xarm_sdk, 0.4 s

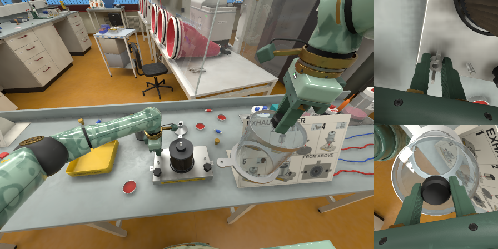R 334 -246 393, 0 0 -100, 91 -42 0, 37. L 501 88 64, -1 1 -100, -100 -1 1, 17. Base. Camera 126 -8 618, 69 -7 -72, -9 -100 0
right.set_servo_cartesian([333.5, -245.8, 392.7, 180.0, -0.1, 65.4])
right.set_gripper_position(287)
left.set_servo_cartesian([500.7, 88.4, 63.7, 179.5, 0.3, -89.7])
left.set_gripper_position(129)
base.move(0.0, 0.0, 0.0)

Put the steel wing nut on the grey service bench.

right.set_servo_cartesian([333.1, -245.5, 394.3, 179.9, -0.1, 65.4])
right.set_gripper_position(154)
left.set_servo_cartesian([499.8, 88.2, 54.5, 180.0, 0.3, -89.8])
left.set_gripper_position(272)
base.move(-0.1, 0.0, 0.0)
